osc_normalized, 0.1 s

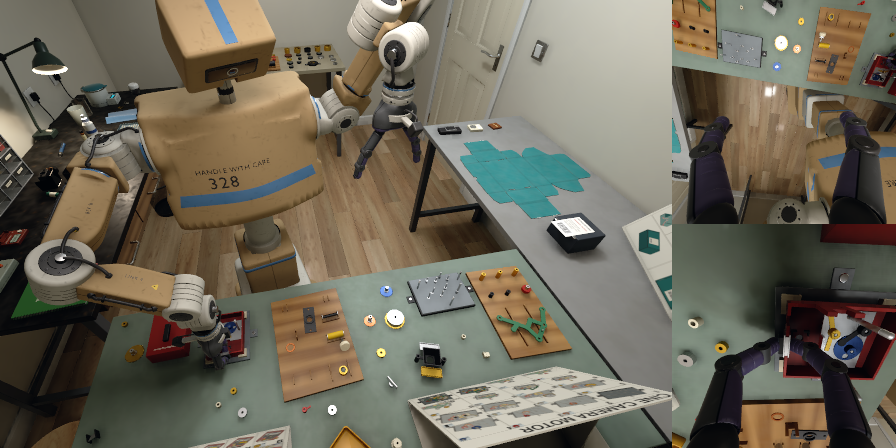R 351 -196 35, -1 0 -100, -98 20 1, 6, tips 0 -12 145, 0 11 146. L 298 282 478, 0 0 -100, 0 -100 0, 126, tips 0 75 146, 0 -74 147. Base. Camera 794 -52 888, -65 27 -71, 39 92 -1

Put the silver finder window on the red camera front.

[-0.002, -0.002, -0.004, 0.000, 0.000, 0.000, 1.00, 0.000, 0.000, 0.000, 0.000, 0.000, 0.000, 0.000, 0.000, 0.000, 0.000, 0.000, 0.000, -1.00, 0.000, 0.000, 0.000, 0.000, 0.000, 0.000, 0.000, 0.000, 0.000]
